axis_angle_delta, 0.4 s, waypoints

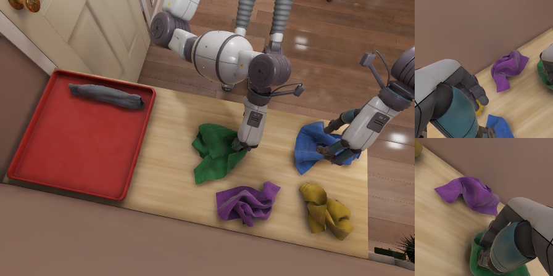R 754 -70 52, 3 -9 -99, 99 -14 5, 0, tips 21 50 154, 28 66 154, 4 59 154. L 750 147 162, -5 -17 -98, -98 22 1, 41, tips 21 -27 153, 30 -89 154, 6 -89 154. Base. Camera 980 -177 765, -29 -1 -96, -14 99 3

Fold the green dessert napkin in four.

right position: -0.3 1.3 0.0; rotation: 0.01 0.00 1.00 0.5; thumb: 0.5 3.5 -1.7; index: 0.1 -2.3 -1.1; middle: 0.3 -1.0 -0.6
left gripper: 4.2; thumb: 0.0 0.0 0.0; index: 0.0 0.1 0.0; middle: 0.0 0.1 0.0
